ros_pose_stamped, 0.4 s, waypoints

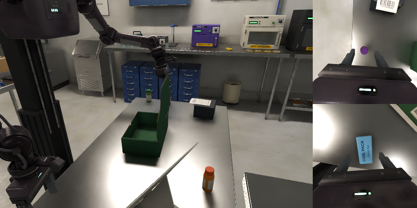R 313 -444 66, 7 2 -100, 25 -97 -1, 86. L 478 412 133, 31 0 -95, -2 -100 0, 60. Base. Camera 718 -722 544, -24 87 -42, 96 26 -1
right_pose: {position: {x: 0.3131, y: -0.4437, z: 0.0659}, orientation: {x: -0.991, y: -0.128, z: -0.035, w: 0.007}}
right_gripper: {position: 0.0860}
left_pose: {position: {x: 0.4776, y: 0.4121, z: 0.1333}, orientation: {x: 0.988, y: -0.008, z: 0.157, w: 0.000}}
left_gripper: {position: 0.0603}
base: {forward: 0.0000, left: 0.0000, turn_left: 0.000}

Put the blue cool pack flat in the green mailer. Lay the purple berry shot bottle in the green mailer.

right_pose: {position: {x: 0.3116, y: -0.4452, z: 0.0173}, orientation: {x: -0.991, y: -0.129, z: -0.036, w: 0.003}}
right_gripper: {position: 0.0730}
left_pose: {position: {x: 0.4774, y: 0.4107, z: 0.0835}, orientation: {x: 0.988, y: -0.008, z: 0.157, w: 0.000}}
left_gripper: {position: 0.0463}
base: {forward: 0.0000, left: -0.0002, turn_left: 0.000}
